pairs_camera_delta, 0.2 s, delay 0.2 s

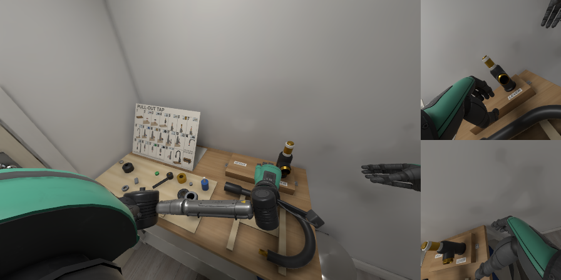R 502 106 438, -74 20 64, 63 -11 77, 96, tips 15 -12 123, 21 106 124, 4 106 125, -13 107 122, -28 104 102. L 213 152 506, 22 45 86, -36 86 -36, 30, tips 16 -28 123, 21 -71 125, 4 -75 125, -13 -77 122, -27 -79 109. Base. Head 32 31. Camera 1340, -5 -81 -59

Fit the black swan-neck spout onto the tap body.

R: position x=+0 y=+0 z=+0 thumb thumb_x=+0 thumb_y=+0 thumb_z=+0 | L: position x=-7 y=+42 z=+14 rotation rx=+1.2 ry=-0.2 rz=-3.1 grip=+13 thumb thumb_x=-1 thumb_y=+10 thumb_z=+2 index index_x=+0 index_y=-5 index_z=+0 middle middle_x=+0 middle_y=-2 middle_z=+0 ring ring_x=+0 ring_y=+0 ring_z=+0 little little_x=-1 little_y=+0 little_z=+0 | base forward=+0 left=+0 turn_left=+0.0
